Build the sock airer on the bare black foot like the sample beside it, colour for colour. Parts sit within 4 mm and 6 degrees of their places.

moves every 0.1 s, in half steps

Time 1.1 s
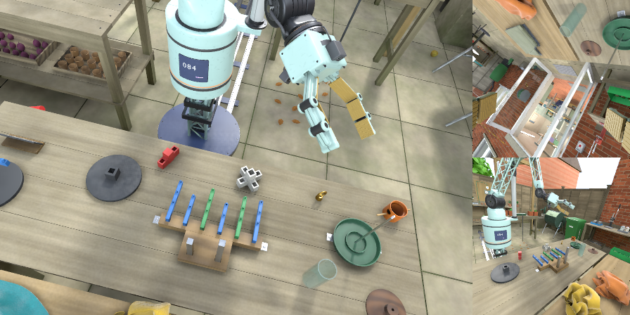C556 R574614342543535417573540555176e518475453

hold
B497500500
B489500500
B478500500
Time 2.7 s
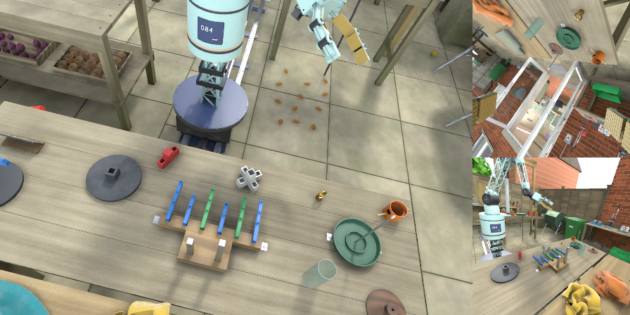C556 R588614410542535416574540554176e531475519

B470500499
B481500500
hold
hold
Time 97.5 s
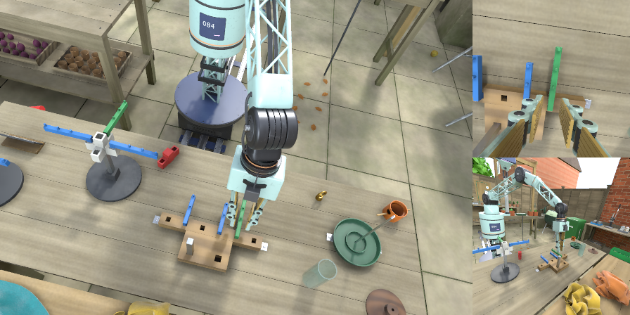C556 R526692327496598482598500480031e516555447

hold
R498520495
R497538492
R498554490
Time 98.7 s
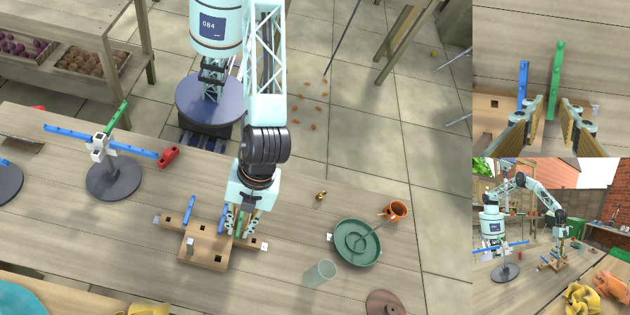C556 R526703325496598482598500480025e516564444

R500502500500500500490
R500502500500500500479
hold
hold
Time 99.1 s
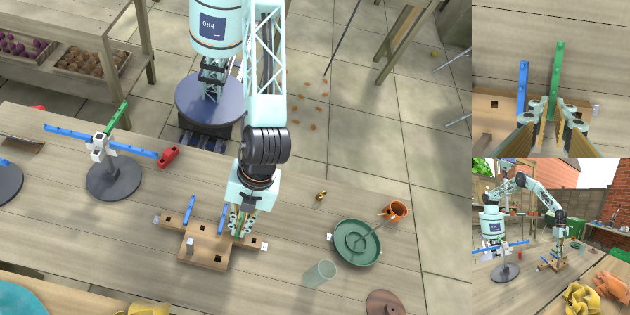C556 R526703325496598482598500480011e516564443

hold
hold
R500498500
R500484500
R500466500
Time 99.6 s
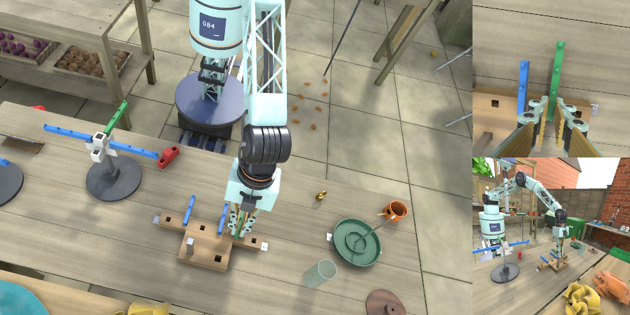C556 R526701325496598482598500480011e516563444

R500444500
R500436500
R500438500
R500452500
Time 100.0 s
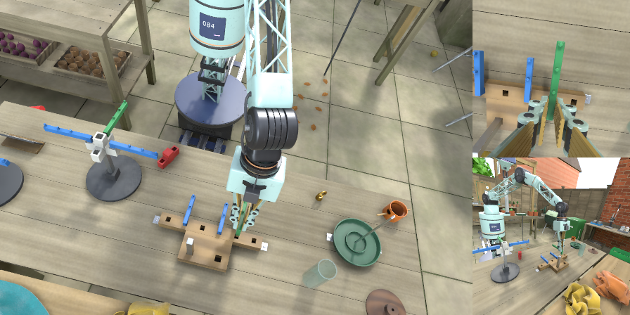C556 R526690325496598481598500480011e516556446

R500476500
R500490500
hold
hold
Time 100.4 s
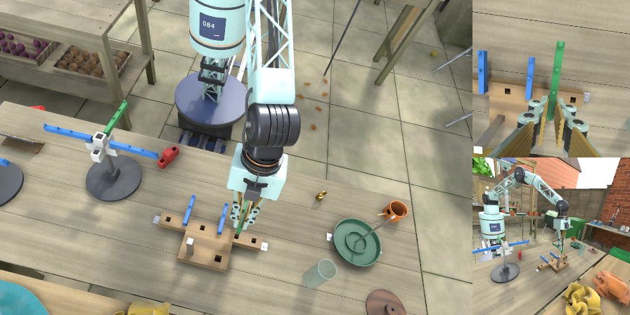C556 R526687325496598482598500480011e516555447

R498482499500502500500
R496462500500508500500
R489442504500518500500
R481440506502528501500
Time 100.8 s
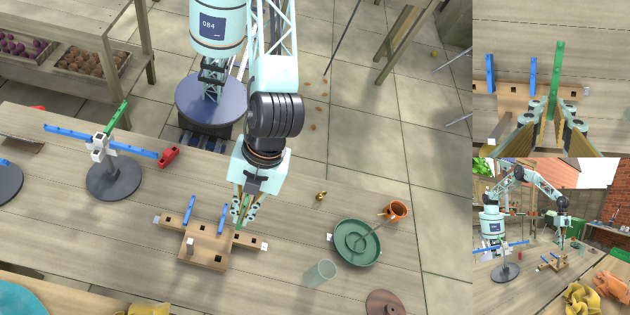C556 R525680325495598481596500474011e516551449

R476446508502536501500
R475456510503540499500
R473464509503540499500
R471466508502538501500
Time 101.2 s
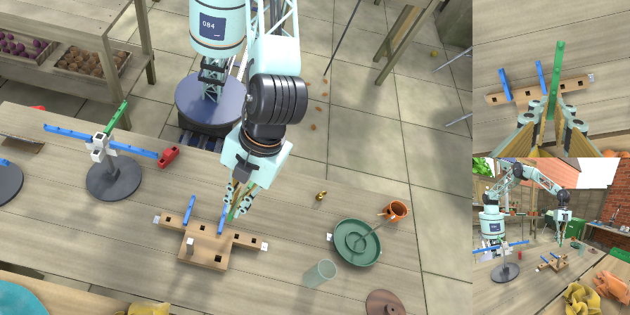C556 R518669327491598485584499445011e514547451

R468470511502538501500
R465474511502540501500
R461476511503540499500
R461476511503540499500
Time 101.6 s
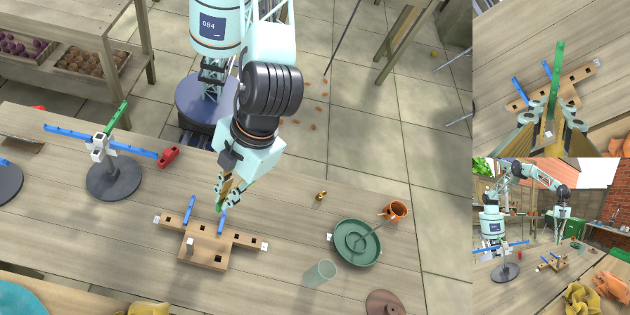C556 R512664329488598488567499426011e512545451

R461480511503538499500
R461482514502538501500
R460486513500538500500
R458484512500540500500
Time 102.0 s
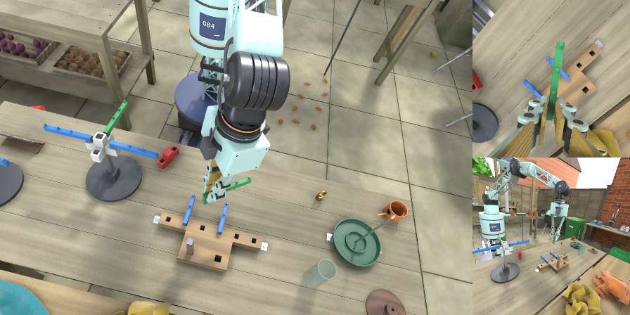C556 R503660332486599492541499409011e508544452

R457486514501540498500
R457488514503538499500
R458488512502538501500
R458490512502540501500
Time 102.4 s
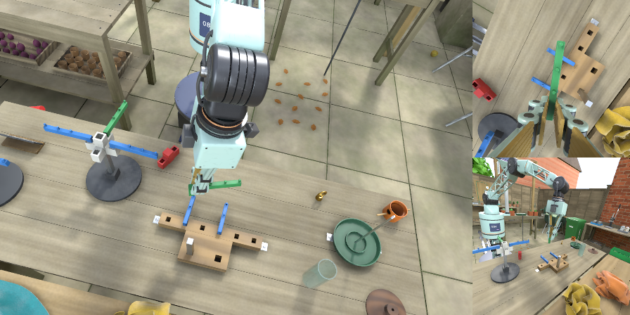C556 R494657335485599497513499401011e503543452

R457492514500540500500
R457492514501538498500
R459492515501538498500
R457494514500538500500
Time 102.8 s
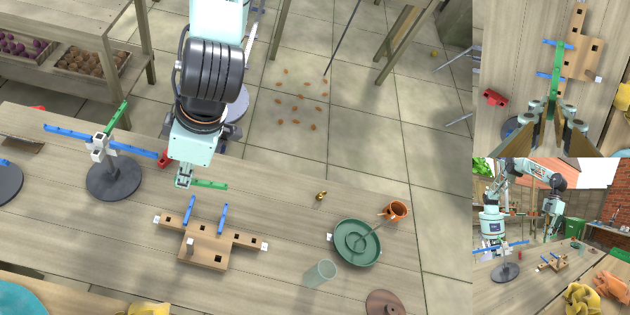C556 R485656338486599501485499401011e498543451

R455494513500538500500
R457492514500538500500
R457494514501540498500
R455494513500540500500
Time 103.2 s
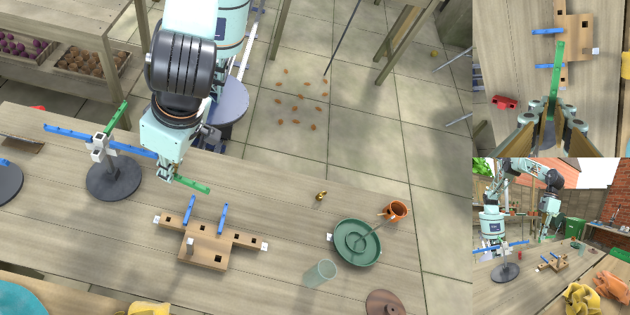C556 R476654340487599504457498410011e493543452

R455494513500538500500
R457494514500538500500
R457494514500538500500
R457496514501540498500
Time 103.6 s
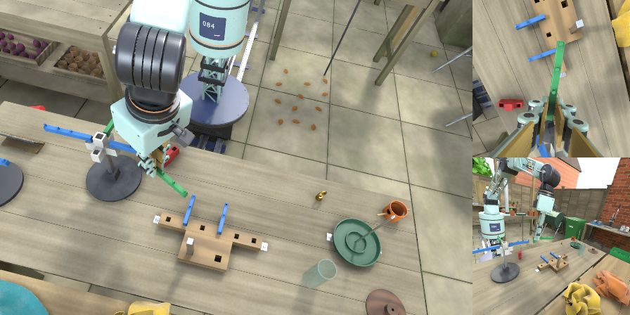C556 R468653343489599507437498423011e487543452

R457494514500540500500
R455494513500538500500
R457494514500538500500
R457496514500538500500
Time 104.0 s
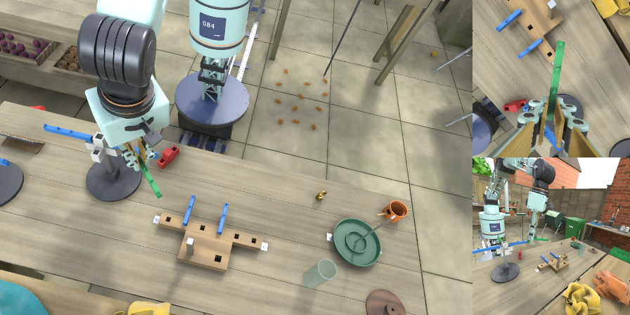C556 R457652346492599510415498447011e480544452

R457496514500540500500
R457494514498538499500
R455496513500538500500
R455496513500538500500
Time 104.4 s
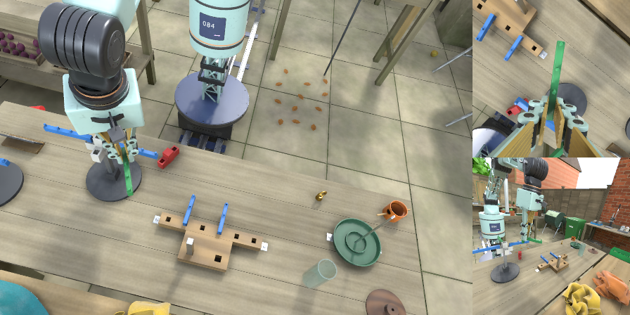C556 R448651349495599511404498473011e474543453

R458498512500540500500
R456496516499540502500
R454496515497538501500
R452496516497538501500
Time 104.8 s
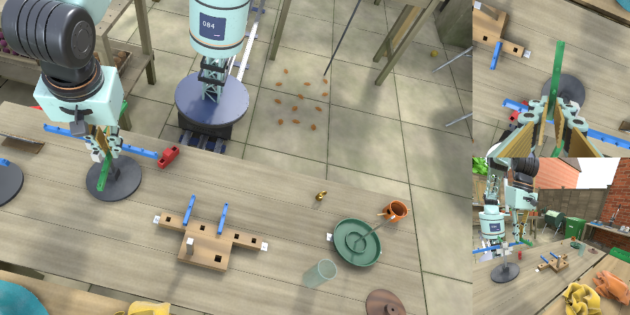C556 R439650352498599511400498501011e467543455

R437500518500536500500
R429502520500530500500
R440514517500518500500
R461522511
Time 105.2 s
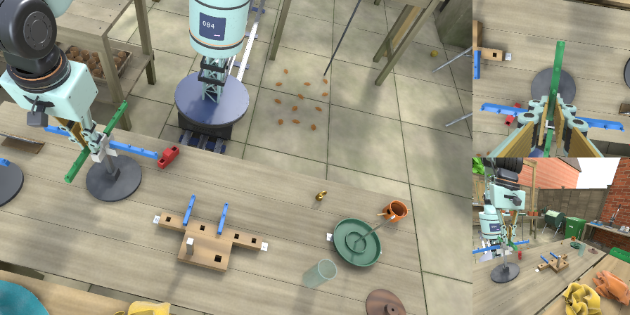C556 R426652355501599510402499520011e459543457

R482524504499502502500
R494516499
R501506498
hold
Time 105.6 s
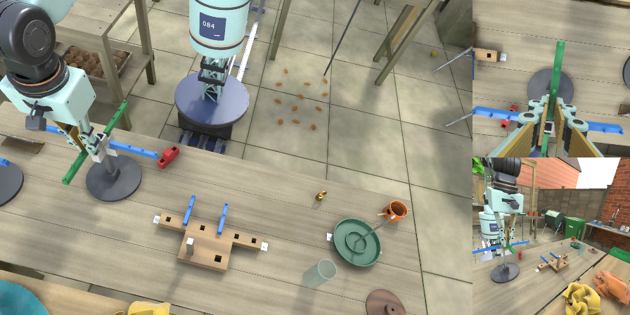C556 R425655355500599510402498520011e457544457

hold
hold
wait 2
R501500503501500503500
R502502505
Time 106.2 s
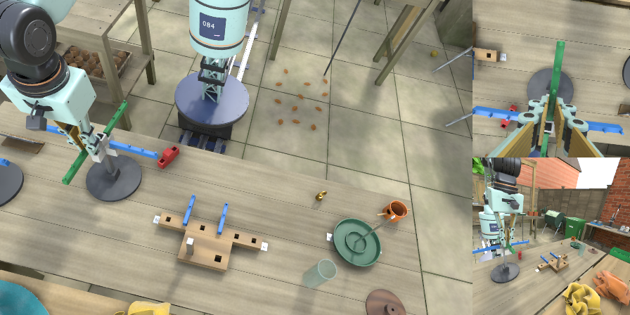C556 R425655355500599510402498520011e458544457

R501504503
R500508500
R499510497
R498512499
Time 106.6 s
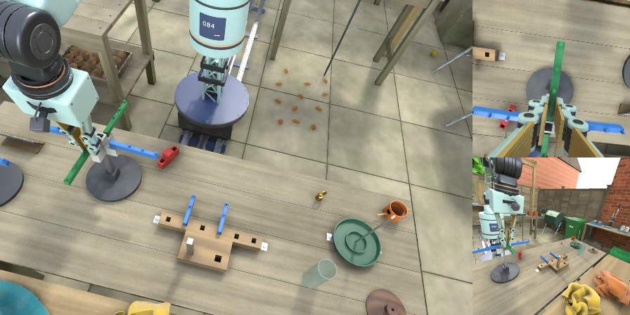C556 R425656356499599511402497520011e458544457

R498512499
R500512500
R500510500
R500510500
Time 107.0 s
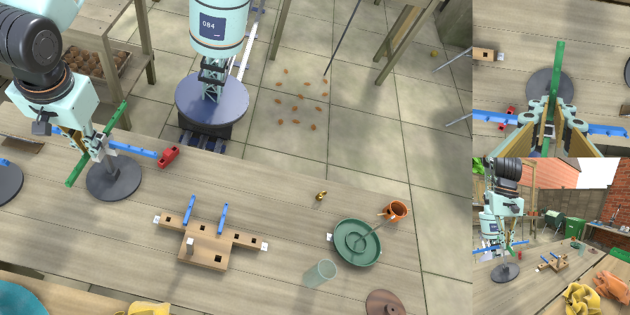C556 R425659356499599511402497520011e458545456

R500510500
R501510498
R501510498
R498510499
